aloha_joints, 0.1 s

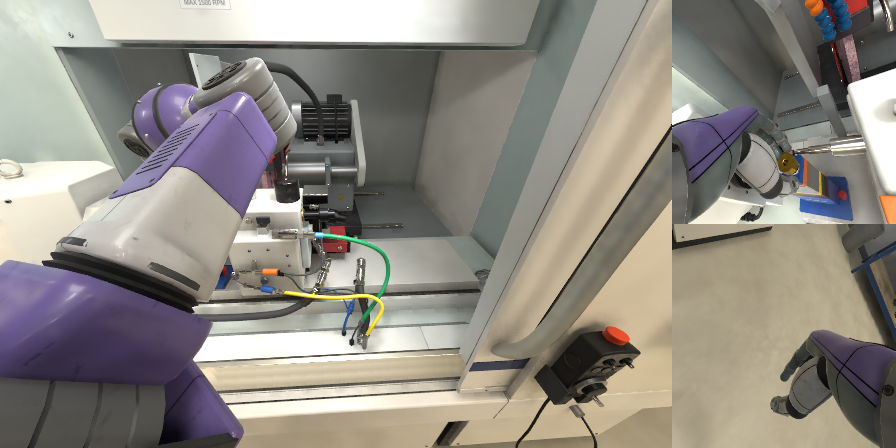R joints -26 11 12 85 -5 -51 33, 59 -372 640, -48 4 -88, 68 -62 -39, 13, tips 14 27 125, 15 67 125, 6 44 74, -10 40 66. L joints 122 21 96 86 -87 -50 -50, 275 702 1182, 0 0 -100, -40 -92 0, 34, tips 15 -22 124, 24 -71 125, 7 -71 125, -10 -40 66. Torso joints 540. Base. Head 37 31. Camera 74 54 1458, 68 52 -52, 60 -80 0
[2.135, 0.368, 1.677, 1.508, -1.516, -0.871, -0.872, 0.35, 0.015, -0.022, 0.124, 0.024, -0.071, 0.125, 0.007, -0.071, 0.125, -0.010, -0.040, 0.066, -0.452, 0.190, 0.212, 1.492, -0.096, -0.896, 0.579, 0.14, 0.014, 0.027, 0.125, 0.015, 0.067, 0.125, 0.006, 0.044, 0.074, -0.010, 0.040, 0.066, 0.540, 0.000, 0.000, 0.000, 0.649, 0.549]

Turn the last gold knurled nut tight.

[1.947, 0.295, 1.578, 1.447, -1.722, -0.886, -0.178, 0.35, 0.015, -0.022, 0.124, 0.024, -0.071, 0.125, 0.007, -0.071, 0.125, -0.010, -0.040, 0.066, -0.453, 0.190, 0.212, 1.492, -0.095, -0.896, 0.579, 0.14, 0.015, 0.028, 0.124, 0.015, 0.067, 0.125, 0.006, 0.043, 0.074, -0.010, 0.040, 0.066, 0.540, 0.000, 0.000, 0.000, 0.649, 0.549]
